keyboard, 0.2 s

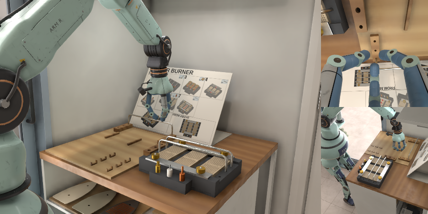R 6 287 1044, 6 100 7, -32 -5 95, 19, tips 0 -18 147, 15 9 147, -15 9 147. Base. Camera 405, 0 24 97, 100 -2 0

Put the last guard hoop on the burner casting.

> a18 w43 k1 e1 j1
